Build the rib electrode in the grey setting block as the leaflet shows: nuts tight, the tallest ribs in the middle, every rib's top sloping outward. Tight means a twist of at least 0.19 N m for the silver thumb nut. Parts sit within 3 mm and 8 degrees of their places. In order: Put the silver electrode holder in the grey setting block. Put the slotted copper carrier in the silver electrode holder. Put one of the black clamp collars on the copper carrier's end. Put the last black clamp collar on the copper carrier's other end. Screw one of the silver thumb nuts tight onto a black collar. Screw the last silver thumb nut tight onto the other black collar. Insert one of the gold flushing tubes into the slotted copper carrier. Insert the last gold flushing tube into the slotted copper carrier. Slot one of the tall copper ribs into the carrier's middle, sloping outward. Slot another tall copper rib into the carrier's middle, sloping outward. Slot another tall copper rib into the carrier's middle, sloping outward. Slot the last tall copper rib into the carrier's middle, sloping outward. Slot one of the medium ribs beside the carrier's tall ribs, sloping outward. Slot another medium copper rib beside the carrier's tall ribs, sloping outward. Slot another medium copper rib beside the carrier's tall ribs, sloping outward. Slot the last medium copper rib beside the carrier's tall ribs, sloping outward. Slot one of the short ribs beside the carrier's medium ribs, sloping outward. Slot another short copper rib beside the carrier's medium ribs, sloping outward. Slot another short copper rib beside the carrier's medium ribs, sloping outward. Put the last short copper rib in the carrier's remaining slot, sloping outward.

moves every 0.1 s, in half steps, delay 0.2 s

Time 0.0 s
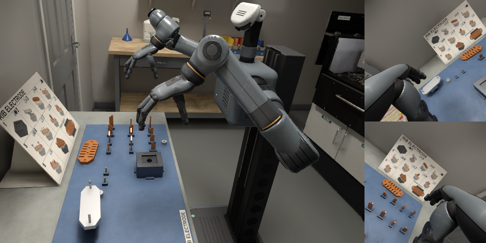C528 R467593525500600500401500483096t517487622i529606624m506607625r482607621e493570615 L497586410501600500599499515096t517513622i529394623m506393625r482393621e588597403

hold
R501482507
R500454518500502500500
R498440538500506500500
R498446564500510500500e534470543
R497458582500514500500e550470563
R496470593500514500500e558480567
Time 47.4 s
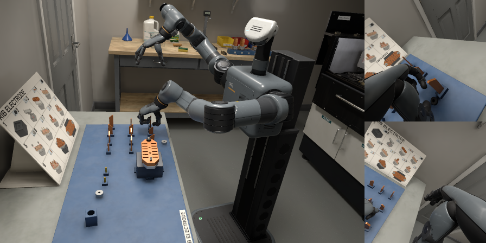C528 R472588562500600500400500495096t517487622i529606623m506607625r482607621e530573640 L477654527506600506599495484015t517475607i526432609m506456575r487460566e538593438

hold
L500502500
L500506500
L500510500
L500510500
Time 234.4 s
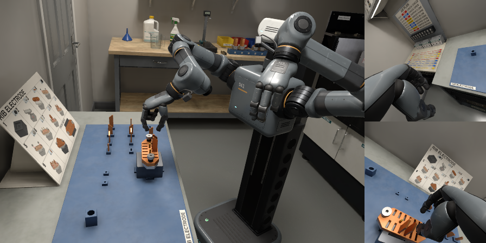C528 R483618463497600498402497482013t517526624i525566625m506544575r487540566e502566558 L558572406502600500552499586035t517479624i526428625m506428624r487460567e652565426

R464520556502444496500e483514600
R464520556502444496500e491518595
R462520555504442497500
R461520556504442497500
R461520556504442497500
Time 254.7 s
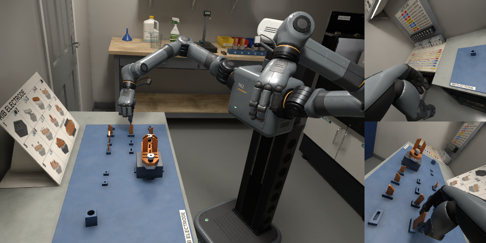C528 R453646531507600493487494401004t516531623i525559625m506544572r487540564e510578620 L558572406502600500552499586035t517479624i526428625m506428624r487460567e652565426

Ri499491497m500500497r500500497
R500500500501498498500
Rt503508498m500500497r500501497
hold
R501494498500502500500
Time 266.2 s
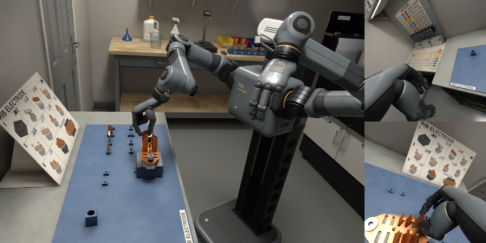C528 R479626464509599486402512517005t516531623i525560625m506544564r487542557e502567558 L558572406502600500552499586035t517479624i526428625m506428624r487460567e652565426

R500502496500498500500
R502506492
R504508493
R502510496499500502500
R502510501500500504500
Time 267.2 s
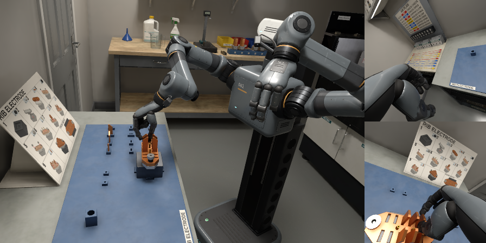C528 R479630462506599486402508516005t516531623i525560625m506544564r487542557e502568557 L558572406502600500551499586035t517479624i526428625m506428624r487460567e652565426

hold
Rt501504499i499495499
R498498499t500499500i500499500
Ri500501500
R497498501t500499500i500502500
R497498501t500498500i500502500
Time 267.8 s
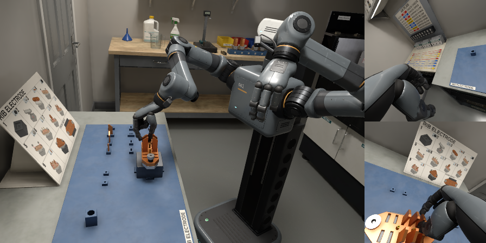C528 R479630462506599486402508516006t516530623i525560625m506544564r487542557e502568556 L558572406502600500551499586035t517479624i526428625m506428624r487460567e652565426

R497492501t500497500i500503500
R500478500
R496462503e506480506
R483454518504498502500e505476516
R466458539507498504500t501500500i500501500m500499504r500499503e500480530
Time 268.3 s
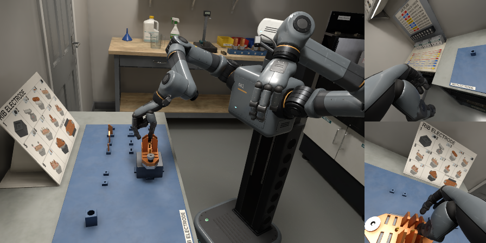C528 R478625462506599486402508516011t516527623i525564625m506544564r487542557e503566557 L558572406502600500552499586035t517479624i526428625m506428624r487460567e652565426

R450484560509498505500i500502500m500500506r500498506e494492542
R438510571512498507500m500500506r500498506e488502548
R434524574512498507500m500500506r500499506e487508545
R434526574512498507500m500500505e489508546
R436526575514498507500r500500503e492510545
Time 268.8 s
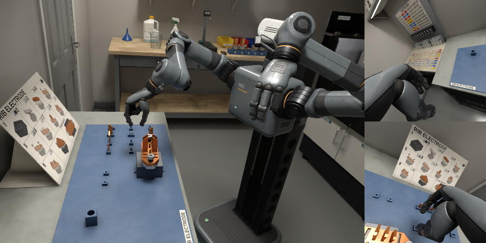C528 R466622476502600494401503515012t517527623i525566625m506544570r487540563e501564568 L558571406502600500552499586035t517479624i526428625m506428624r487460567e652565426

R436524575514498507500m500500502e494510542
R436524575512498507500e495510540
R436524575512498507500e496510538
R436526575514498507500e496512537
R438528571512498507500e497514532
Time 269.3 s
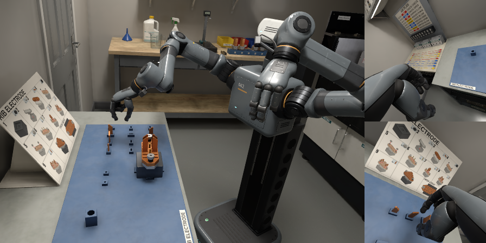C528 R448628496496600506401495513012t517527623i525566625m506544575r487540567e499567580 L558572406502600500552499586035t517479624i526428625m506428624r487460567e652565426

R449544557511500506500e495520522
R467560537506500506500e493524510
R483564518
R494552506
R502530501
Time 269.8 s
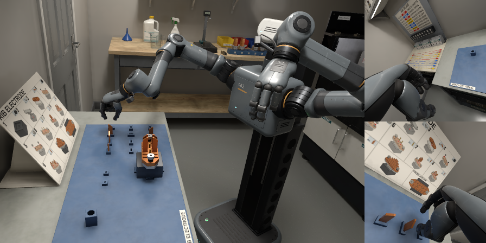C528 R435640511491598515401489511012t517527623i525566625m506544575r487540567e498573584 L558572406502600500552499586035t517479624i526428625m506428624r487460567e652565426

hold
hold
R500500500
R500502500t500502500i500497500
R500514500t500504500i499494500
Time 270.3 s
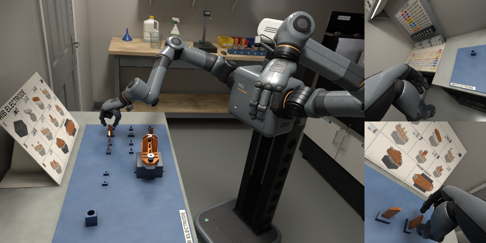C528 R435646512490598515401489511012t517527623i525566625m506544575r487540567e497574584 L558571406502600500552499586035t517479624i526428625m506428624r487460567e652565426

R500522500
R500518500t500504501i499494500
Rt500499500i499494499
Rt501502499i500496498
R500498500t501507498i499494498m500500498r500500498
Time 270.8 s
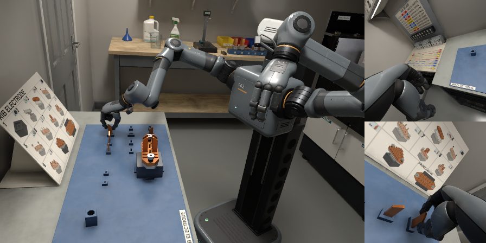C528 R435649512490598515401489511006t516529624i525560626m506544575r487540567e496576584 L558572406502600500551499586035t517479624i526428625m506428624r487460567e652565426

R500488500t501511497i499493497m500500497r500500497
R500474500
R500470500i499491497m500500497r500500497
R500474500t502509498m500500497r500500497
R500484500m500500497r500500497
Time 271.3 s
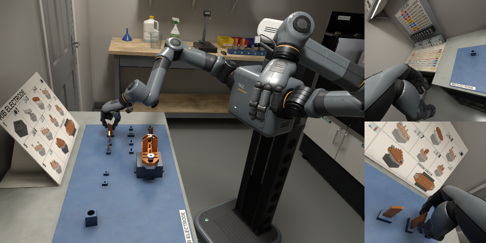C528 R435646512490598515401489511005t516530623i525559625m506544572r487540564e497575584 L558572406502600500551499586035t517479624i526428625m506428624r487460567e652565426

Rm500500497r500500497
hold
Rt503509498m500500497r500501497
R501494498
R506468494m500500497e506478497
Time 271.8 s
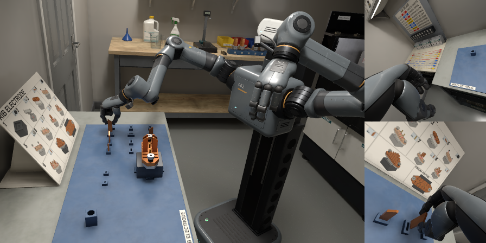C528 R435643512490598515401489511005t516530623i525559625m506544567r487540559e497574585 L558572406502600500551499586035t517479624i526428625m506428624r487460567e652565426

R512438486m500501498r500501499
R526426473
R538430459
R547440446502502501500m500500499r500501499
R553448438
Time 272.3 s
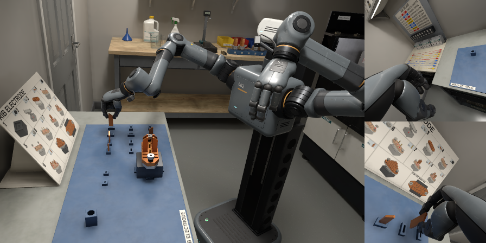C528 R439631507490598515401489511005t516530623i525559625m506545564r487542557e499568582 L558571406502600500551499586035t517479624i526428625m506428624r487460567e652565426

R560458430500502500500e511478445
R563466427500504500500e514478439
R566468426e514484435
R563468427500502500500e517486434
R563470427500502500500e522488433
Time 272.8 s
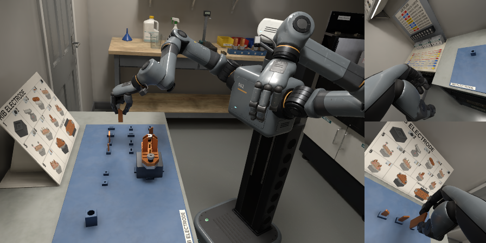C528 R454619490490598515402488513005t516530623i525559625m506545563r486543556e502562567 L558571406502600500552499586035t517479624i526428625m506428624r487460567e652565426

R564470425500502500500e526490430
R564470425500502500500e528494429
R564468425499504502500e535494430
R566470426e540496428
R565472428497502501500e544498430
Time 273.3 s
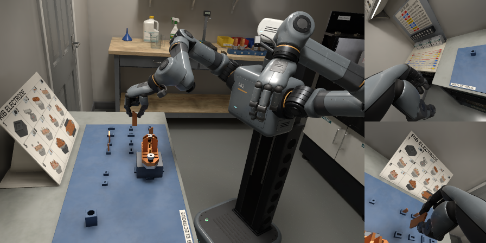C528 R472611470490598515402488516005t516530623i525559625m506545563r486543556e509560548 L558572406502600500551499586035t517479624i526428625m506428624r487460567e652565426

R561488432
R553508438500502500500
R539534455
R524554472
R512560486
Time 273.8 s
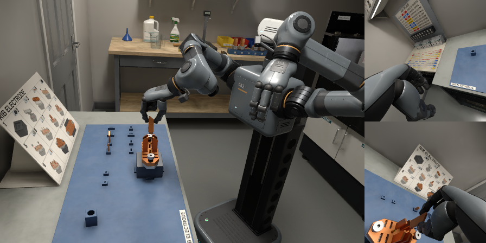C528 R488609451490598515402487518005t516530623i525559625m506545563r486543556e520563531 L558572406502600500551499586035t517479624i526428625m506428624r487460567e652565426

R506558494
R503550499e496516495
R502542501e497512494
R501524498
R500508500
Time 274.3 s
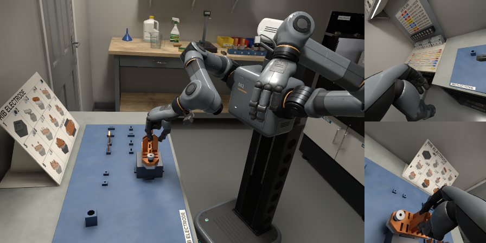C528 R490624449490598515402487518005t516530623i525559625m506545563r486543556e519569528 L558572406502600500551499586035t517479624i526428625m506428624r487460567e652565426

hold
hold
hold
R500500504500498500500
R499504506500496500500
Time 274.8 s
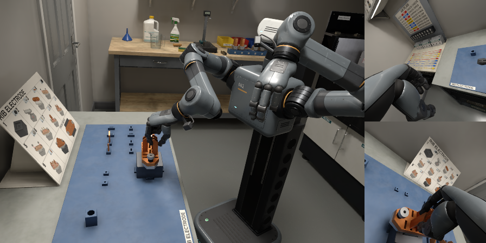C528 R490626449490598515402487518005t516530623i525559625m506545563r486543556e519570528 L558572406502600500552499586035t517479624i526428625m506428624r487460567e652565426

R498506508500496500500
R498506508
R500508504500498500500
R500510500
R500510500
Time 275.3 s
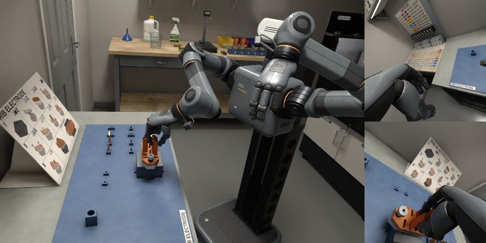C528 R490627450490598515402487516005t516530623i525559625m506545563r486543556e517569530 L558572406502600500552499586035t517479624i526428625m506428624r487460567e652565426

R500510500
R500510500
R500508500
hold
hold
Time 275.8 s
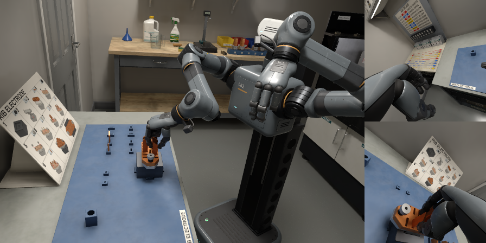C528 R490630450490598515402487515005t516530623i525559625m506545563r486543556e517571530 L558572406502600500551499586035t517479624i526428625m506428624r487460567e652565426

hold
Rt501505499i499496499
Rt499500500i500499500
Rt500499500i500501500
Rt500498500i500501500
Rt501498500i500502500
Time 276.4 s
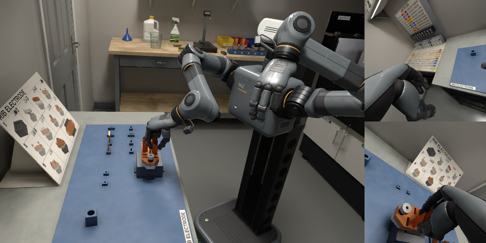C528 R490630450490598515402487515007t516529623i525560625m506545563r486543556e516571530 L558572406502600500551499586035t517479624i526428625m506428624r487460567e652565426

Rt500497500i500503500
Rt500497500i500503500
R500502500t500499500i500504500m500499505r500498504
Rm500500506r500499505
Rt501501500m500501507r500499505
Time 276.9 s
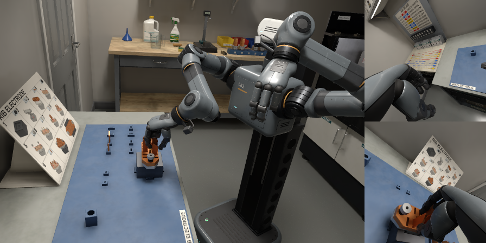C528 R490630450490598515402487515012t516526623i525563625m506545563r486543556e517571530 L558572406502600500552499586035t517479624i526428625m506428624r487460567e652565426

R501488503m500500506r500499506
R501470503m500499504
R496448503500498500500m500499504r500499504
R493428505500494500500r500500502e504464518
R476432519499480497500
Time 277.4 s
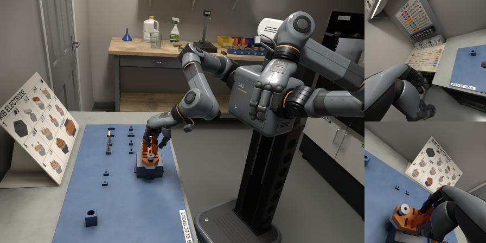C528 R490626450490598515402487515012t517526623i525566625m506544573r487540565e517569531 L558572406502600500552499586035t517479624i526428625m506428624r487460567e652565426

R456460540497460494500
R440490554497448494500
R432510559497444494500
R433520558498444492500e452508617
R436524557498444492500e463514614
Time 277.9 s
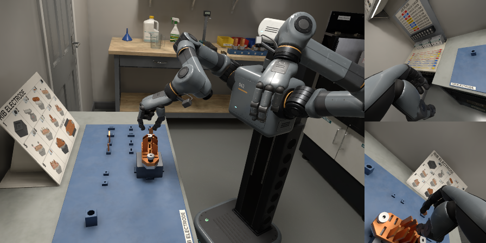C528 R480615459489599510402491484012t517526623i525566625m506544575r487540566e506562554 L558572406502600500552499586035t517479624i526428625m506428624r487460567e652565426

R437524555498444492500e473522608
R436526557498444490500e480528593
R434524556500444491500e487528579
R434526556500444491500e492528566
R434526556502444492500e493530551
